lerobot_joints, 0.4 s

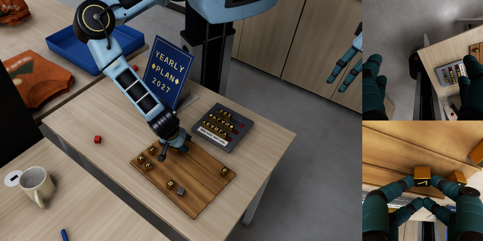R joints 73 81 -120 104 -77 54 -30, 268 -348 41, -27 33 -91, -77 -64 0, 16, tips 19 -16 130, 19 16 131, -19 6 127, -19 -5 127. L joints 93 16 -78 77 -90 103 -29, 511 37 360, 0 0 -100, 0 -100 0, 112, tips 19 66 131, 19 -66 131, -19 -66 131, -19 66 131. Torso joints 746. Base. Camera 811 -626 836, -59 32 -75, 47 88 0
{"right_j1.pos": 72.8, "right_j2.pos": 81.1, "right_j3.pos": -120.1, "right_j4.pos": 103.6, "right_j5.pos": -76.7, "right_j6.pos": 53.7, "right_j7.pos": -29.7, "right_grip.pos": 14, "right_thumb_x.pos": 18.6, "right_thumb_y.pos": -16.2, "right_thumb_z.pos": 130.0, "right_index_x.pos": 18.6, "right_index_y.pos": 16.1, "right_index_z.pos": 130.7, "right_middle_x.pos": -18.6, "right_middle_y.pos": 6.0, "right_middle_z.pos": 126.9, "right_ring_x.pos": -18.6, "right_ring_y.pos": -5.2, "right_ring_z.pos": 126.7, "left_j1.pos": 92.7, "left_j2.pos": 15.9, "left_j3.pos": -77.8, "left_j4.pos": 76.8, "left_j5.pos": -90.5, "left_j6.pos": 103.2, "left_j7.pos": -28.8, "left_grip.pos": 100, "left_thumb_x.pos": 18.6, "left_thumb_y.pos": 66.1, "left_thumb_z.pos": 131.0, "left_index_x.pos": 18.6, "left_index_y.pos": -66.1, "left_index_z.pos": 131.0, "left_middle_x.pos": -18.6, "left_middle_y.pos": -66.1, "left_middle_z.pos": 131.0, "left_ring_x.pos": -18.6, "left_ring_y.pos": 66.2, "left_ring_z.pos": 131.0, "t1.pos": 746.2, "forward.pos": 0.0, "left.pos": 0.0, "turn_left.pos": 0.0}

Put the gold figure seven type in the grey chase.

{"right_j1.pos": 77.7, "right_j2.pos": 78.2, "right_j3.pos": -119.7, "right_j4.pos": 112.4, "right_j5.pos": -83.8, "right_j6.pos": 62.2, "right_j7.pos": -24.7, "right_grip.pos": 1, "right_thumb_x.pos": 18.6, "right_thumb_y.pos": -1.6, "right_thumb_z.pos": 125.5, "right_index_x.pos": 18.6, "right_index_y.pos": -6.7, "right_index_z.pos": 120.9, "right_middle_x.pos": -18.6, "right_middle_y.pos": -6.0, "right_middle_z.pos": 121.6, "right_ring_x.pos": -18.6, "right_ring_y.pos": 6.6, "right_ring_z.pos": 121.5, "left_j1.pos": 92.7, "left_j2.pos": 15.9, "left_j3.pos": -77.8, "left_j4.pos": 76.7, "left_j5.pos": -90.5, "left_j6.pos": 103.2, "left_j7.pos": -29.0, "left_grip.pos": 100, "left_thumb_x.pos": 18.6, "left_thumb_y.pos": 66.1, "left_thumb_z.pos": 131.0, "left_index_x.pos": 18.6, "left_index_y.pos": -66.1, "left_index_z.pos": 131.0, "left_middle_x.pos": -18.6, "left_middle_y.pos": -66.1, "left_middle_z.pos": 131.0, "left_ring_x.pos": -18.6, "left_ring_y.pos": 66.2, "left_ring_z.pos": 131.0, "t1.pos": 746.2, "forward.pos": 0.0, "left.pos": 0.1, "turn_left.pos": 0.0}
